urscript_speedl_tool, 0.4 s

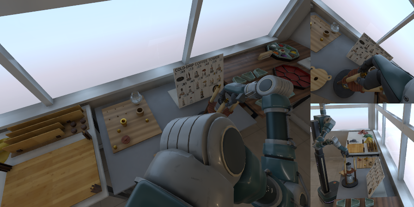R 335 521 402, 1 100 0, -38 0 92, 11, tips 15 33 124, 24 57 125, 6 60 126, -10 43 56, -22 42 51. Base. Head -61 53. Camera 844, 0 80 60, 100 0 0

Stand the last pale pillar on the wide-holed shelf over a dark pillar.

speedl(in_tool([0.003, 0.003, 0.010, 0.00, 0.00, 0.00]), a=5)
rq_move(255)
set_thumb([0.000, 0.000, 0.000])
set_index([0.000, 0.000, 0.000])
set_middle([0.000, 0.000, 0.000])
set_ring([0.000, 0.000, 0.000])
set_little([0.000, 0.000, 0.000])
set_base([0.000, 0.000, 0.000])
set_head([0.00, 0.00])
